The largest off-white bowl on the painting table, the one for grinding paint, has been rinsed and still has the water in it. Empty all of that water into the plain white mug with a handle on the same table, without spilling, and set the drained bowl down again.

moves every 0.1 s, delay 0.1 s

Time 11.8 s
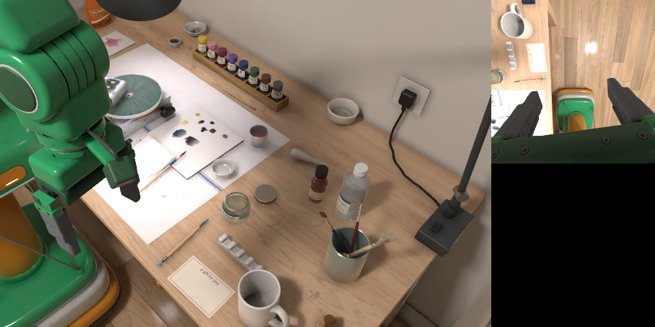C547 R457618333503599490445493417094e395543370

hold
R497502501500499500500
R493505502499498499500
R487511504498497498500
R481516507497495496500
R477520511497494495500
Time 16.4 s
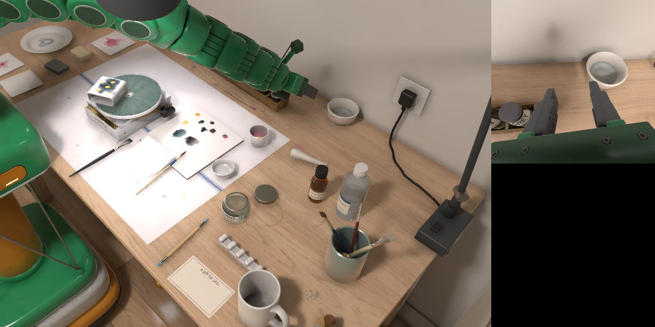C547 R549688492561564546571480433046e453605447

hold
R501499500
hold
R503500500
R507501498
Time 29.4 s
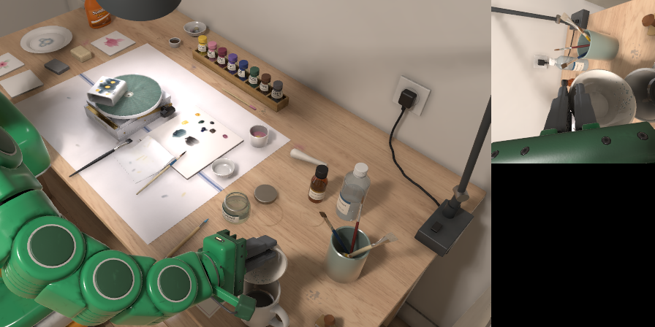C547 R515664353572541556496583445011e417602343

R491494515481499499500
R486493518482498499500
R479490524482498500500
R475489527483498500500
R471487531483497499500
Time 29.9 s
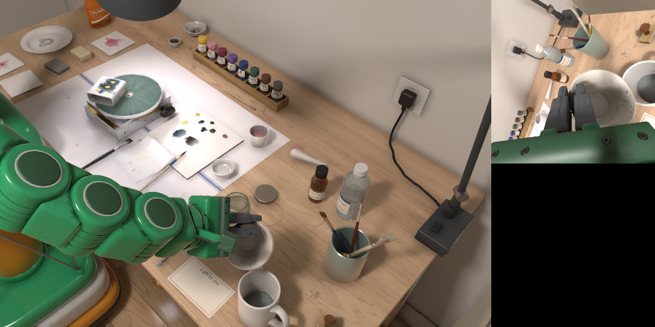C547 R508661363573556539498559419012e407585349

R469485536484496499500
R469485540484496499500
R471486542485496499500
R475487544486496499500
R478490546486496499500
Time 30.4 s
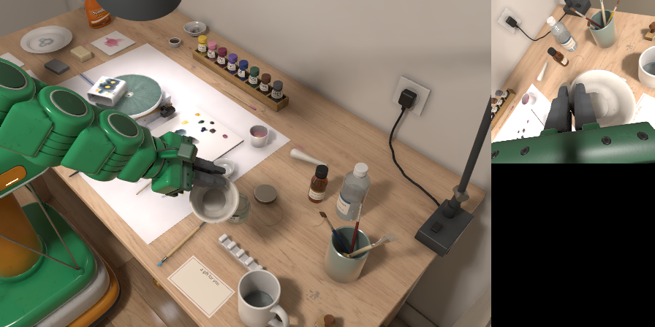C547 R492653384573564525505532405012e392569360

R482490549486495498500
R486493550486495498500
R492494550485496498500
R495497552485495498500e512484553
R500499551486495497500e516487556
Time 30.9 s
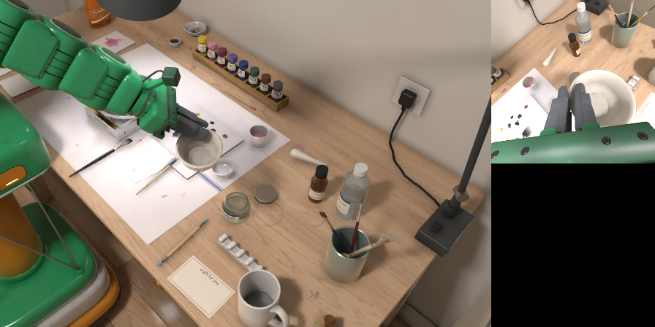C547 R485649411574567513514504401012e389558382

R503501552486495496500
R508502551487495496500
R513501550490495497500
R520501549494495498500
R527502547498495499500e526504543
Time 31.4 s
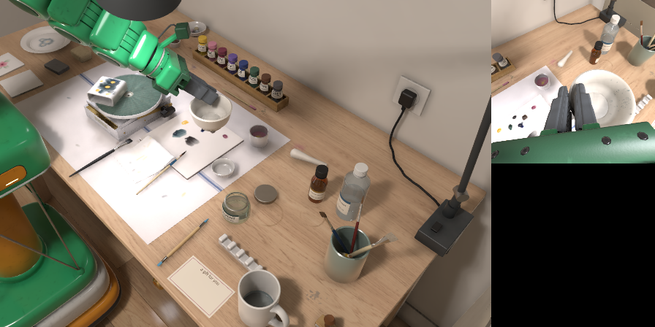C547 R489650439577564505523480405012e399553414

R533504544500494499500e530508535
R536505541500493499500e531511528
R538507537500493500500e532514523
R541509534501494500500
R542511532501494499500
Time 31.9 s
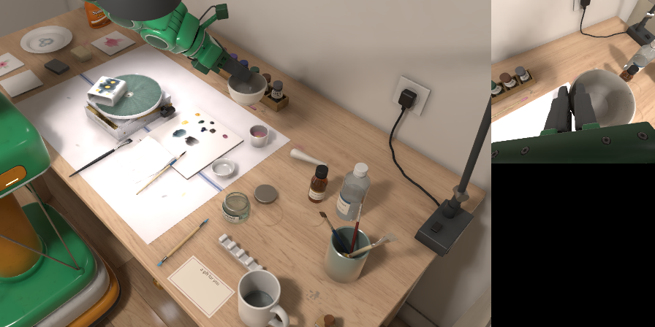C547 R508653463576564513533479408011e415557435

R543512530500494499500
R544513528500494499500
R545515526501493499500
R546516523501493499500
R545519521500493500500
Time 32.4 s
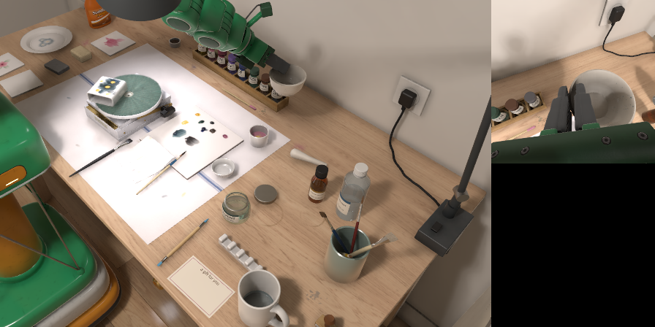C547 R532660480574564523544479413011e434569445

R544520520501493500500
R544521518501493499500
R540522513500493499500
R535523509500493499500
R532526506500493499500e521544509
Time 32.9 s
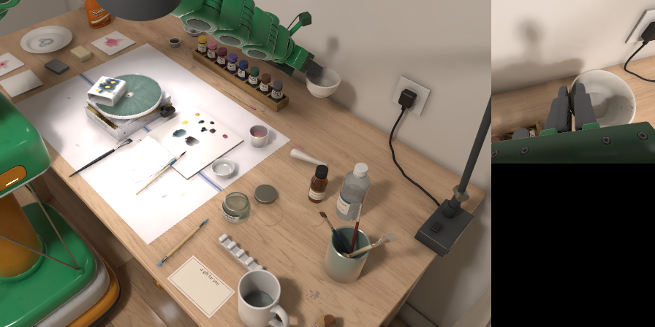C547 R554672492569564533556480420011e452588453

R528530504500492499500e521544508
R523535502500491499500e522545504
R517536498500492499500e518543501
R511534496501495499500e511539500
R505530495501497500500
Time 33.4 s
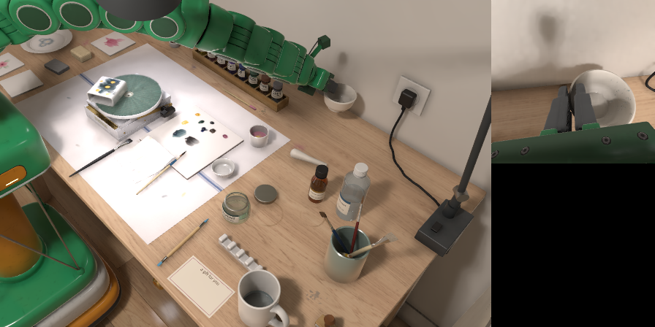C547 R566689496564564543568479430011e463611458

R502524494
R501519496
R501515497499500499500
R500511498
R499508499
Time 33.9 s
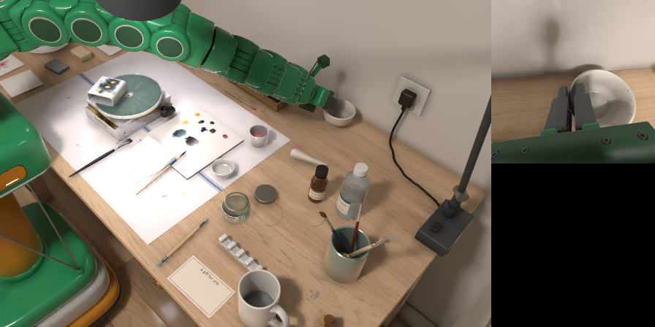C547 R567700495563563545569479431011e465624459

hold
R500502499
hold
hold
R499500500500500500535
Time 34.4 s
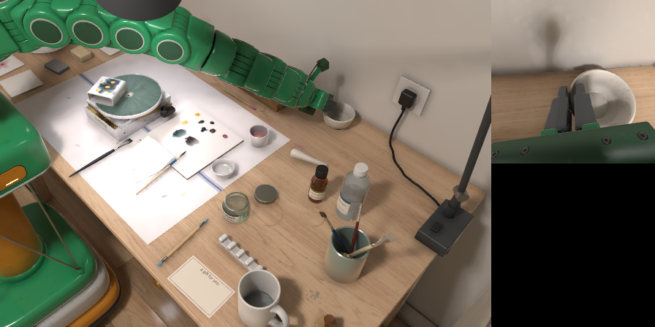C547 R567702494563563544569479431011e465626459

hold
R500500500
hold
hold
hold
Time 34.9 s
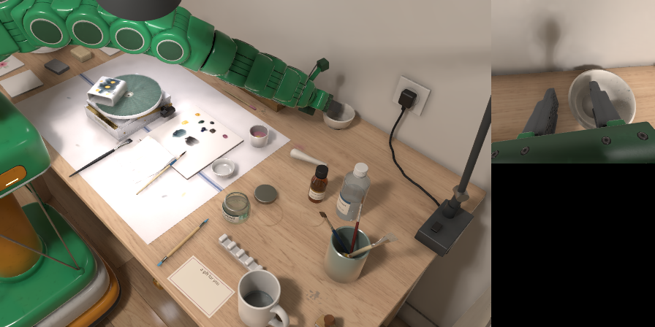C547 R567702494563563544569479431046e465626459

hold
R498496499
R496491498
R494483496
R491473493
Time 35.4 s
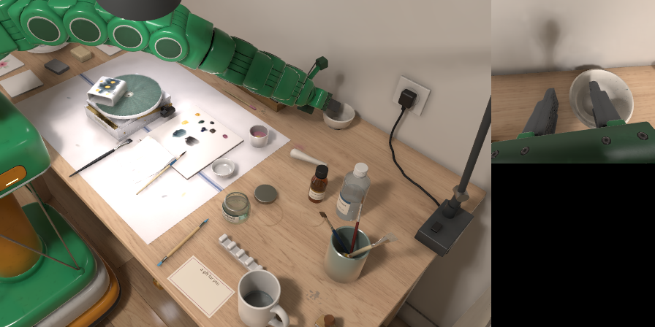C547 R566700494563563544569479431046e465624458

R488463491
R484460490500500501540
R485460490500500501540
R486467491500499500540
R491475492500500500527
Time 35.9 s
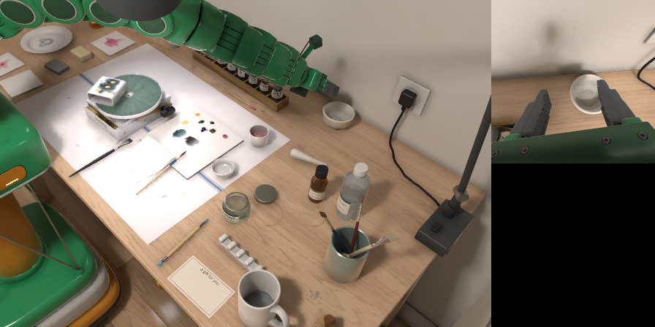C547 R558681489564563544569479431075e460604449

R495485495
R497492498
hold
hold
hold
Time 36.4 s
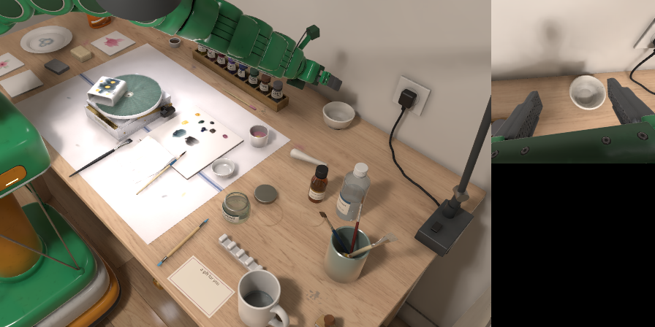C547 R556675487564563544569479431094e457596445

hold
hold
hold
hold
hold
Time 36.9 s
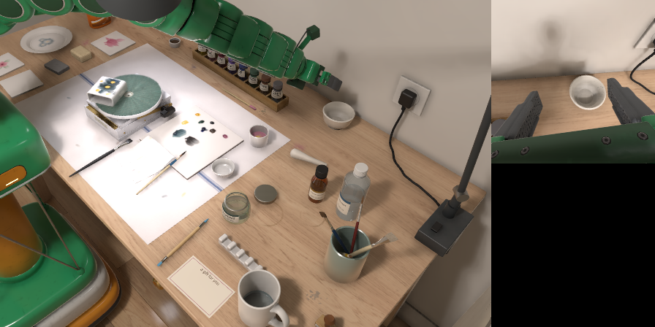C547 R556675487563563544569479431094e458596445

hold
hold
hold
hold
hold
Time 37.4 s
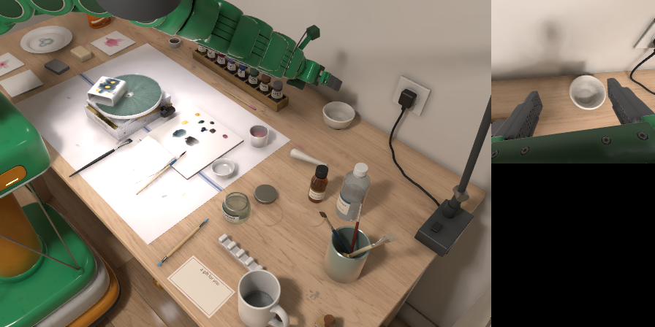C547 R556675487563563544569479431094e458596445

hold
hold
hold
hold
hold
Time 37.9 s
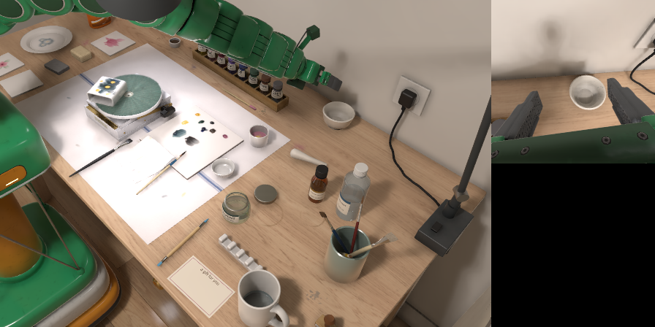C547 R556675487563563544569479431094e458596445

done
